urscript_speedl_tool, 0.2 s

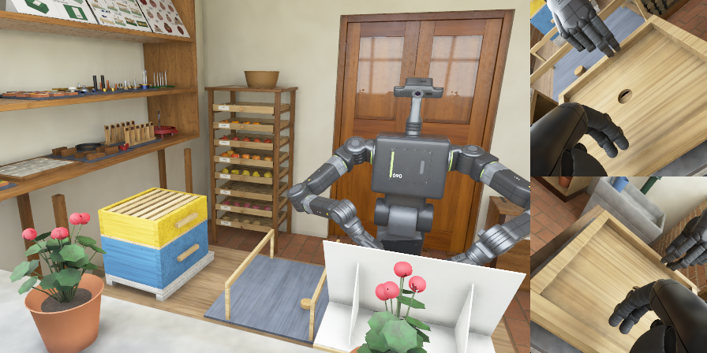R 373 665 1192, 0 100 0, 94 0 -34, 35, tips 15 22 125, 23 72 126, 6 72 126, -10 40 66, -21 39 60. L 581 664 1052, 0 100 0, 94 0 -34, 35, tips 15 -22 124, 24 -71 125, 6 -71 125, -10 -40 66, -22 -40 59. Base. Camera 785, 0 27 96, 100 -1 0

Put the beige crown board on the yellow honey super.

speedl(in_tool([-0.001, -0.003, 0.051, 0.00, 0.00, 0.00]), a=5) # right
rq_move(162) # right
set_thumb([0.000, 0.000, 0.000]) # right
set_index([0.000, 0.000, 0.000]) # right
set_middle([0.000, 0.000, 0.000]) # right
set_ring([0.000, 0.000, 0.000]) # right
set_little([0.000, 0.000, 0.000]) # right
speedl(in_tool([-0.004, 0.003, 0.055, 0.00, 0.00, 0.00]), a=5) # left
rq_move(163) # left
set_thumb([0.000, 0.000, 0.000]) # left
set_index([0.000, 0.000, 0.000]) # left
set_middle([0.000, 0.000, 0.000]) # left
set_ring([0.000, 0.000, 0.000]) # left
set_little([0.000, 0.000, 0.000]) # left
set_base([0.000, 0.000, 0.00])
